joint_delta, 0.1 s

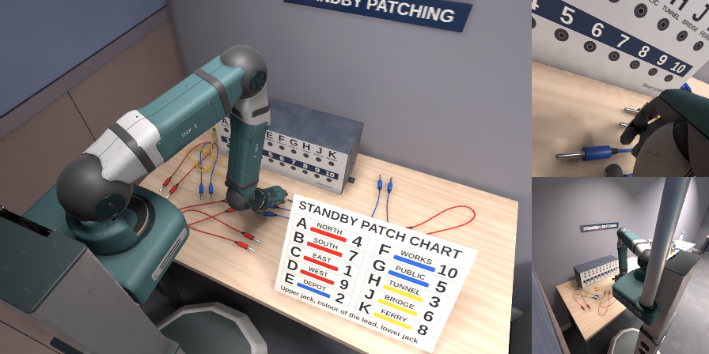R joints 22 73 121 -55 16, 452 -135 29, 13 12 -98, 82 -57 4, 16, tips 17 25 106, 17 68 108, 6 44 74. Torso joints 792. Base. Camera -154 -431 963, 58 30 -76, 41 -91 -5

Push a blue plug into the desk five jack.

R465504488516423497t500501500i500496500m500499500 B500500500
